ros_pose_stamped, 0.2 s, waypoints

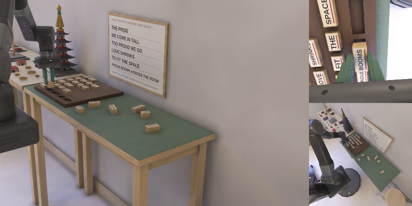R 421 347 801, 0 0 -100, -100 -1 0, 23. Base. Camera -294 -1294 1324, 60 72 -34, 77 -63 3
pose: {position: {x: 0.4210, y: 0.3465, z: 0.8011}, orientation: {x: -0.711, y: 0.703, z: 0.000, w: 0.001}}
gripper: {position: 0.0230}
base: {forward: 0.0000, left: 0.0000, turn_left: 0.000}

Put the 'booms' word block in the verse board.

pose: {position: {x: 0.4210, y: 0.3465, z: 0.7951}, orientation: {x: -0.712, y: 0.702, z: 0.000, w: 0.001}}
gripper: {position: 0.0100}
base: {forward: 0.0002, left: 0.0002, turn_left: -0.001}
